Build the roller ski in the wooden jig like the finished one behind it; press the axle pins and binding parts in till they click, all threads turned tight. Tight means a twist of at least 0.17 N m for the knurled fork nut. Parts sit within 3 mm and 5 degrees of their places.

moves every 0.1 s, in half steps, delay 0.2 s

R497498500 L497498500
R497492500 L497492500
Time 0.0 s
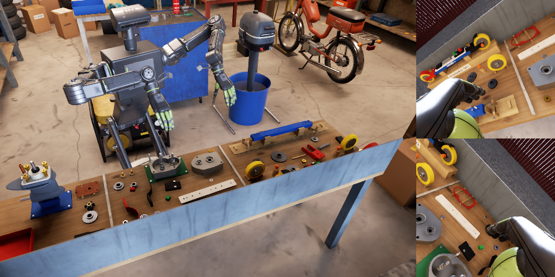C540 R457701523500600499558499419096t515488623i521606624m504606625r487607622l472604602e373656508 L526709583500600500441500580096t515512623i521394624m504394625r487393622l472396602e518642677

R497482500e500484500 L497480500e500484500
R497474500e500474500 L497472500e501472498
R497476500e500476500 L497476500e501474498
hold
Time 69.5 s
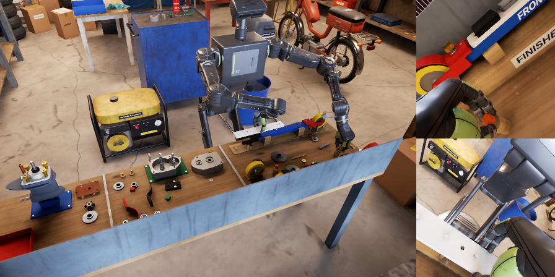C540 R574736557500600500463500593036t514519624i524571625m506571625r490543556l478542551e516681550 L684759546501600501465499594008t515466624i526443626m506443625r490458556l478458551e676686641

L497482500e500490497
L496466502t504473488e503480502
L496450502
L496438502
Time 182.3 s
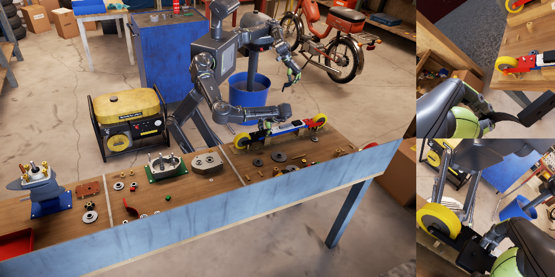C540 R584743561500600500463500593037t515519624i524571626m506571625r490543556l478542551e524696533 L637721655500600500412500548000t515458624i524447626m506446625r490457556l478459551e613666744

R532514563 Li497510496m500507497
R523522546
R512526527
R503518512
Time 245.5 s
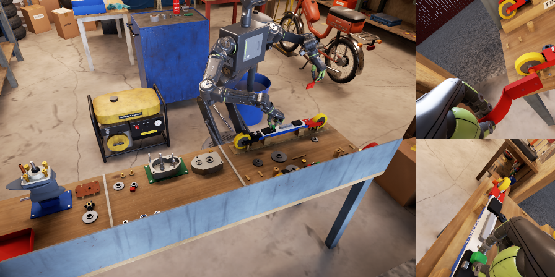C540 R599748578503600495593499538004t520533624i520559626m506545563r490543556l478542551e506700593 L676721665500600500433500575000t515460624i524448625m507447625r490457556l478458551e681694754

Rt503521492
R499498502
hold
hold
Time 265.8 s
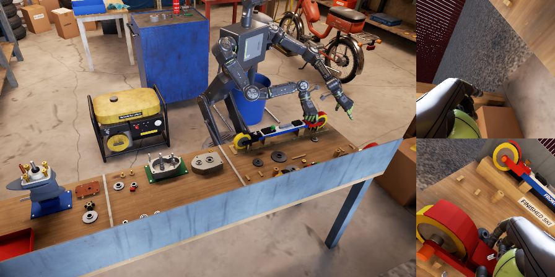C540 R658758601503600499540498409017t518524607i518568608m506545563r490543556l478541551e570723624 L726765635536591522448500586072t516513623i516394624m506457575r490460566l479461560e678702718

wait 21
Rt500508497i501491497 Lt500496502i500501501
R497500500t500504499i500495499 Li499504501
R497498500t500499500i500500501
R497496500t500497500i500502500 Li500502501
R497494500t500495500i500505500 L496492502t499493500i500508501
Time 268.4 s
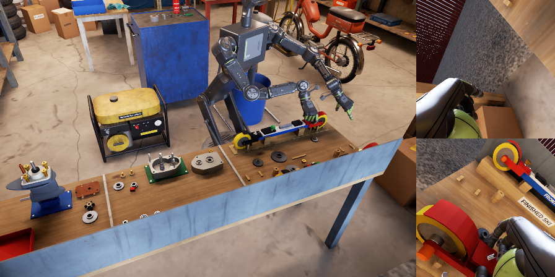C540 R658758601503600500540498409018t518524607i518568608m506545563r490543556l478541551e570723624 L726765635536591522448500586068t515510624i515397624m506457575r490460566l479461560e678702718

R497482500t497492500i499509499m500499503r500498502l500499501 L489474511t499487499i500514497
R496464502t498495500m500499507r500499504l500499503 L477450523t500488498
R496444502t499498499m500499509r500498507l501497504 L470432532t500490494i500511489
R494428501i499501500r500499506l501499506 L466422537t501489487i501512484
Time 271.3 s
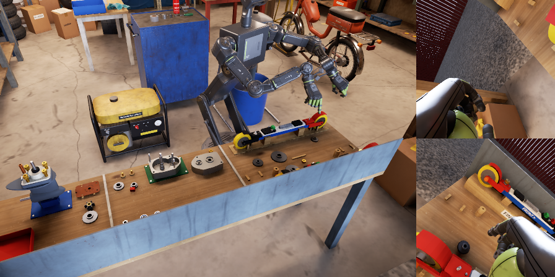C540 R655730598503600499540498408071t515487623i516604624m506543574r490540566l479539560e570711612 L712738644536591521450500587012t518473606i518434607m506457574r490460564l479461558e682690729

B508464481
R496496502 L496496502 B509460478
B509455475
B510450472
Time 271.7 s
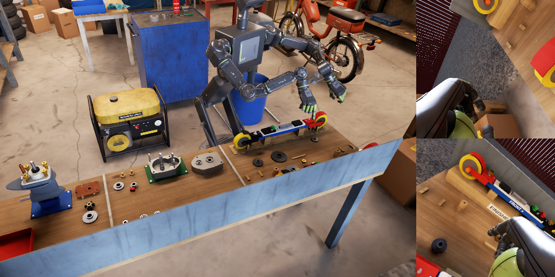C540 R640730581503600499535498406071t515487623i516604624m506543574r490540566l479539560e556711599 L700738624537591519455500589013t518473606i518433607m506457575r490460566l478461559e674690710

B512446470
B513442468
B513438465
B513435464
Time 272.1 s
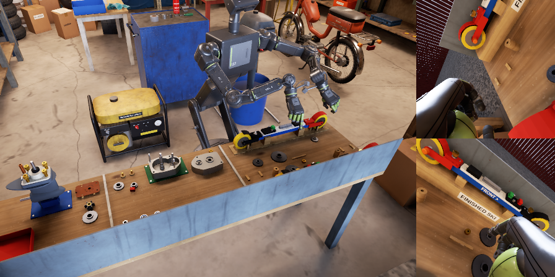C540 R615730557503600499527498404071t515487623i516604624m506543574r490540566l479539560e532711581 L678738595539591516463500593013t518473606i518433607m506457575r490460566l478461559e659690681

B514433463
B514431462
B515429461
B515429460
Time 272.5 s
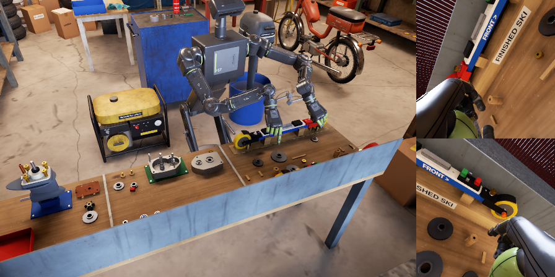C540 R580730528503600499516498401071t515487623i516604624m506543574r490540566l479539560e499711562 L647738559540591512473500596013t518473606i518433607m506457575r490460566l478461559e638690647

B515428460
B514428460
B514429461
B515430461
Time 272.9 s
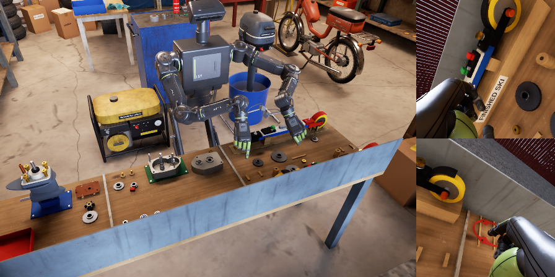C540 R539730502503600499504498400071t515487623i516604624m506543574r490540566l479539560e463711545 L609738524541591507485500599013t518473606i518433607m506457575r490460566l478461559e610690613

B515431462
B514434464
B513436465
B512440466
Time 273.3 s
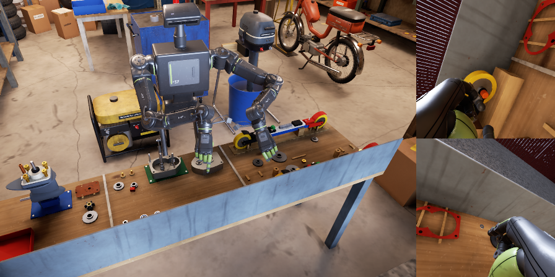C540 R496730481503600498492498400071t515487623i516604624m506543574r490540566l479539560e426711533 L568738495542591502496500600013t518473606i518433607m506457575r490460566l478461559e580690583

B512443468
B512447471
B511451473
B509457476
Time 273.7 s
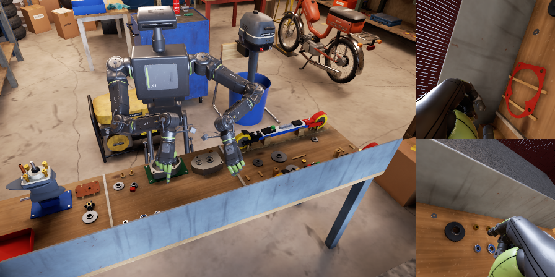C540 R457730468502600498482498402071t515487623i516604624m506543574r490540566l479539560e394711526 L531738475542591498506500600013t518473606i518433607m506457575r490460566l478461559e552690562

B508462478
B508467482
B507472485
B505478488
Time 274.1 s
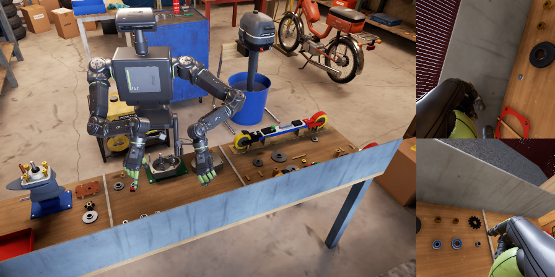C540 R429730461502600498475498403071t515487623i516604624m506543574r490540566l479539560e372711524 L503738462542591495514500599013t518473606i518433607m506457575r490460566l478461559e532690548

B503484491
B502490494
hold
hold
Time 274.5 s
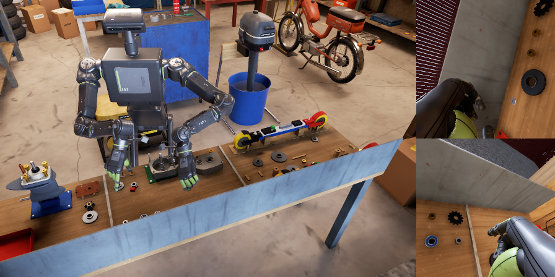C540 R415730458502600498472499404071t515487623i516604624m506543574r490540566l479539560e362711523 L489738457542591493517500599013t518473606i518433607m506457575r490460566l478461559e523690543

hold
hold
hold
hold
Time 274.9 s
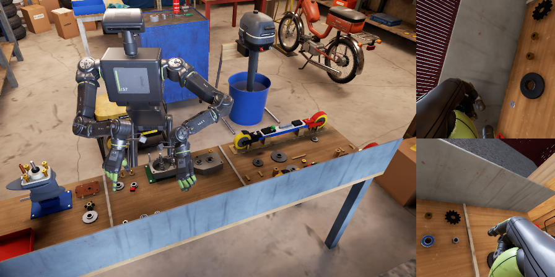C540 R416730458502600498472498404071t515487623i516604624m506543574r490540566l479539560e362711523 L489738457541591493517500599013t518473606i518433607m506457575r490460566l478461559e523690543

R495506514500470500500t500513501i500492501 L498518486
R496518528500440500500t500517501i500488501 L502544471
R495526536499430502500t500515501i500488501 L503564460
R495528542499430502500t500513500 L504570452498500499500
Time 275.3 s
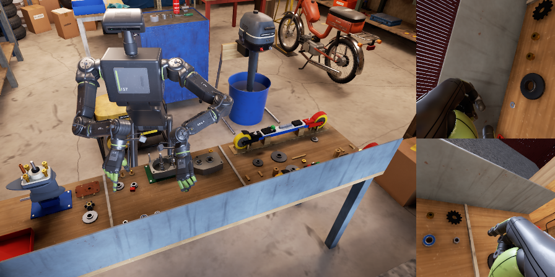C540 R415731459502600498487498401062t515494624i516599626m506543574r490540566l479539560e356714525 L489741454541591493517500599013t518473606i518433607m506457575r490460566l478461559e521692541

R496530545500430500500t500513500i500492499 L507574455
R496532548500428500500t500513500i500490499 L509570459498498499500
R495534549500428500500t500511500i500490500e440508519 L514560473
R494536551500430500500t500503500i500488500 L514548485498500499500
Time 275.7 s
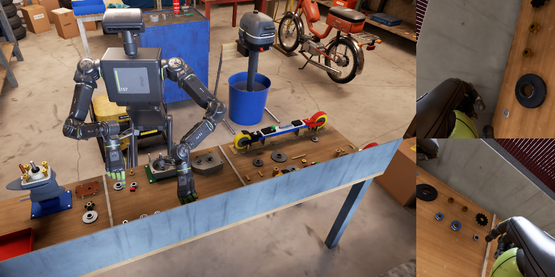C540 R415738468501600498538498408038t515511624i516587626m506543574r490540566l479539560e342719530 L491757445542591494517499599013t518473606i518433607m506457575r490460566l478461559e512699536

R493536548500430500500t500501500i500495500 L509526495
R496536548502430501500t500501500i500495500
R495536542502430501500t500502500i500497500
R496536535500432500500t500499500i500499500
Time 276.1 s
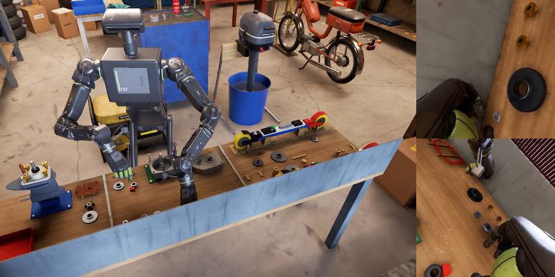C540 R414747478500600499580499440027t515518624i516576625m506543574r490540566l479539560e332720533 L493765441543590494516499599013t518473606i518433607m506457575r490460566l478461559e509702535

R497540523500448500500t500505499i500494499m500500499r500500499l500500499
R499540514500466500500t500502500i500499500m500500501r500501500l500500499
R498526509500484500500t500506499i500494499m500500499
Rt500500501i500502500m500500501r500500501l500500501
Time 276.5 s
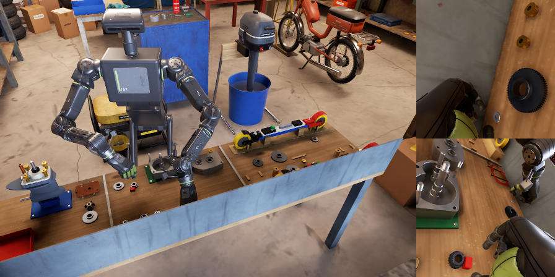C540 R413755484500600499598500479022t515520624i516572625m506543573r490540565l479539559e332720533 L493765441543590493516500599013t518473606i518433607m506457575r490460566l478461559e509702535

hold
Ri499503501
Rt500499500
hold
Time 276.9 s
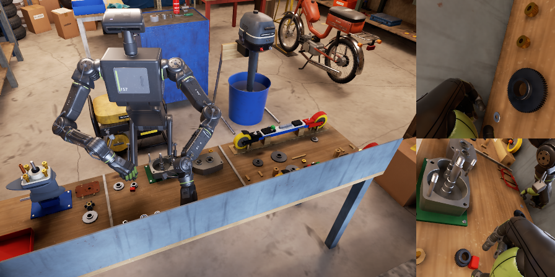C540 R413758485500600499599500483022t515521625i515573625m506543574r490540566l479539560e332721534 L493765441542590493516500599013t518473606i518433607m506457575r490460566l478461559e509702535

hold
L497498500
hold
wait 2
L507510490
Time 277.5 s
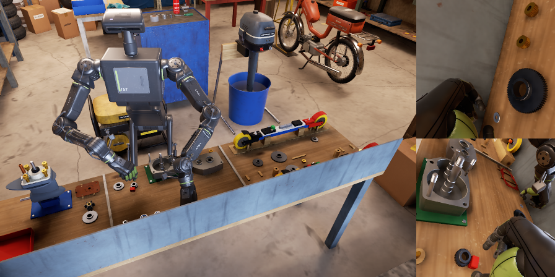C540 R413758485500600499599500483022t515521625i515573626m507543574r490540566l479539560e332721534 L493766441542590493516500599013t518473606i518433607m506457575r490460566l478461559e509702535

L516526479
L520536477
L521536483
L517532491498500499500
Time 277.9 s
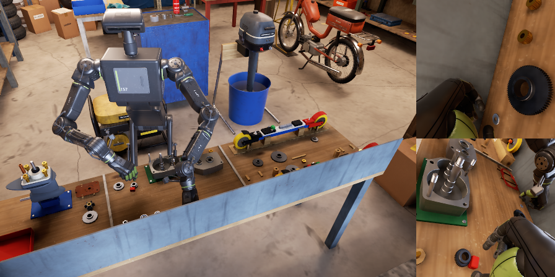C540 R413758485500600499599500483022t515521625i515573626m507543574r490540566l479539560e332721534 L496771437542590494516499599013t518473606i518433607m506457575r490460566l478461559e505704533

L512522497
L507510500
Li499499500
Li499498500
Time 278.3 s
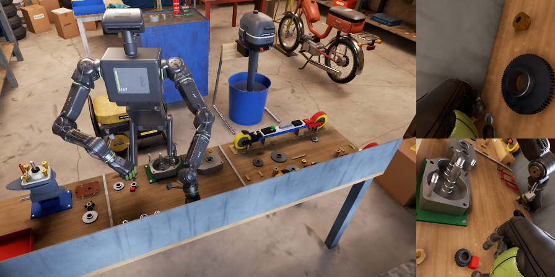C540 R413758485500600499599500483022t515521625i515573626m507543574r490540566l479539560e332721534 L498776436543590492517500599012t518473606i518434607m506457575r490460566l478461559e501706532

Li499498501
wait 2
Li499498500
hold
L504498501t500495500i500504500
Li501505500
hold
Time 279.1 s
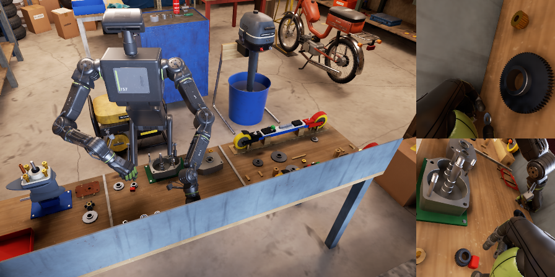C540 R413758485500600499599500483022t515521625i515573626m507543574r490540566l479539560e332720534 L498776436543590492518501598012t518472606i517434608m506457575r490460566l478461559e501706533

Li501505500
Lt500499500i500505500
Lt500501499i500502499m500500499
Lt500498498i500502498m500500497r500500497l501500498
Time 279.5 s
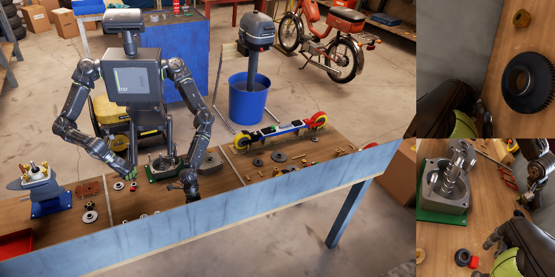C540 R413758485500600499599500483022t515521625i515573626m507543574r490540566l479539560e332720534 L499776435543590493517500599006t517469607i518439608m506457575r490460566l478461559e501706532

hold
Lt500497499i500503500m500500497l501500497
Li501504499m500500497r500500497
L499498502m500500497l500500498
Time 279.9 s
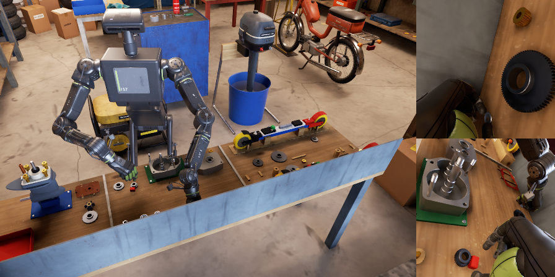C540 R413758485500600499599500483022t515521625i515573626m507543574r490540566l479539560e332721534 L499776436543590493516500599006t517469606i518439607m506457572r491460563l479461557e501706532

Lm500500497l500499498
Li500503499r499499499
L498500503i500504499r499499499
Lt500497498m500499499l500500499
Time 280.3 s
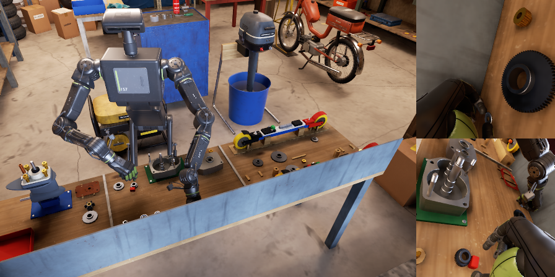C540 R413758485500600499599500483022t515521625i515573626m507543574r490540566l479539560e332721534 L499776435543590493516500599006t517469607i518439608m506457568r490460561l479460555e501706532

Lm500499498r500499498l500500499
Lt501496498i501505498l500499498
Lm500500498r500499498
Lt500497498
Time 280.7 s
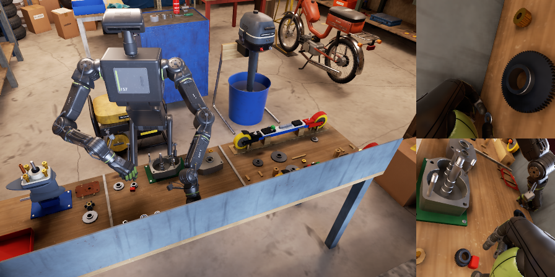C540 R413758485500600499599500483022t515521625i515573626m507543574r490540566l479539560e332721534 L499776435543590493516500599006t518469607i518439608m506456566r490458558l478459553e501706532

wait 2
L498486503
L498470509
L500456530i501504498
L499450557t500499499m500500501
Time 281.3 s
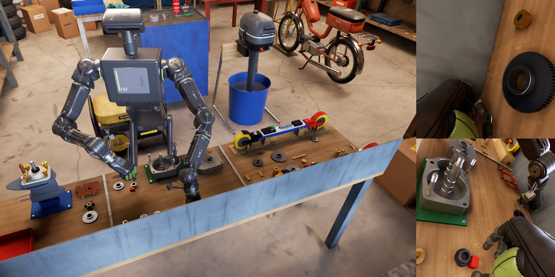C540 R413758485500600499599500483022t515521625i515573626m507543574r490540566l479539560e332721534 L499774436543590493516500599006t518469607i518439608m506456565r490458558l478459553e503705533

L498454582r500500501l501501501
L498462594m500500502r500500502
L498472587t500498498l500501502
L497478569t500497498l500500501e540482536
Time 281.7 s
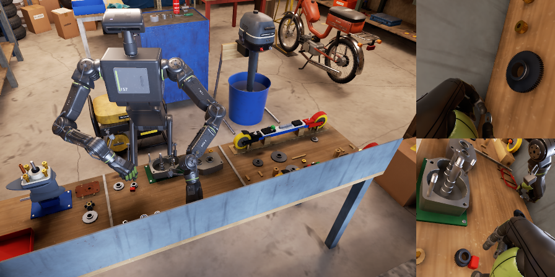C540 R413758485500600499599500483022t515521625i515573626m507543574r490540566l479539560e332721534 L499765451543590492516500599006t518469607i518439608m506456566r490458559l479459553e519702544

L497488540r500500499e521486519
L497494513i501505497m500500499l500499499
Li501505498m500500498
Lt500499499i500504498m500500499
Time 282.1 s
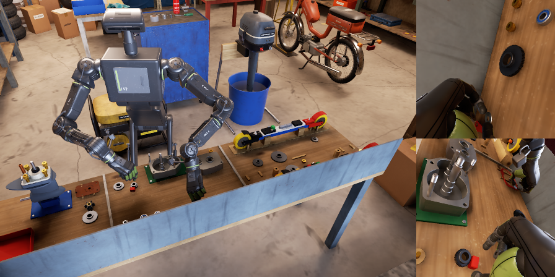C540 R413758485500600499599500483022t515521625i515573626m507543574r490540566l479539560e332720534 L499762461543590493516500599006t518468607i518439608m506456567r490458559l478459554e525700550

R499500502498498499500 Lm500500501r500500501l501501500
R505516496498488499500 Ll501501501
R510536487500478500500
R511546486500476500500
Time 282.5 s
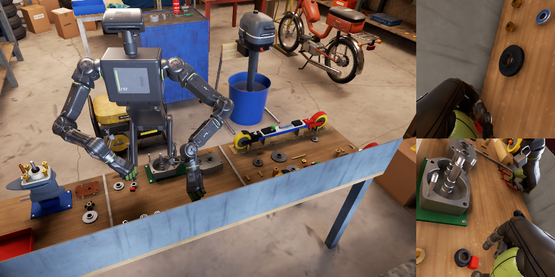C540 R414759484500600499599500487022t515521625i515573626m507543574r490540566l479539560e333721534 L498762461543590493516500599006t518469607i518439608m506456567r490458559l479460554e524700550

R509548489500482500500
R504540495500490500500
R499528502 L498496503
R498514503
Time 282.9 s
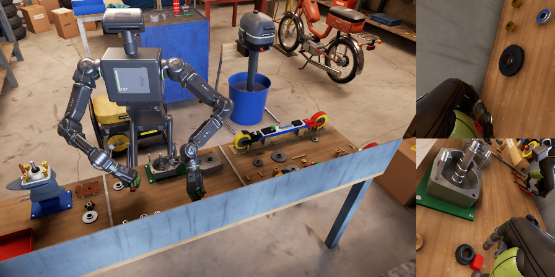C540 R416770482500600500600500500022t515521625i515573626m507543574r490540566l479539560e339722532 L499762460543590493516500599006t518469607i518439608m506456567r490458560l479460554e524700550

hold
hold
Rt500506500i500493500
hold
Ri500493500
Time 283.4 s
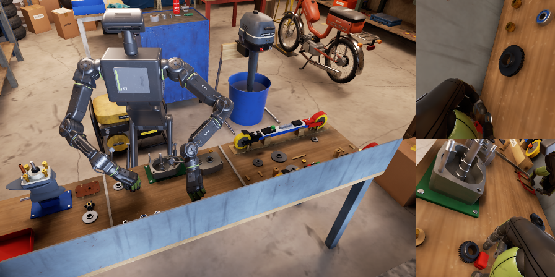C540 R416772482500600499600500501022t515521625i515573626m507543574r490540566l479539560e340722533 L499762461543590493516500599006t518469607i518439608m506456567r490458560l479460554e524700550

Rt500505500i501493500
Rt500505500i501493500
Ri501493500
Rt500503499i500494498l500500499
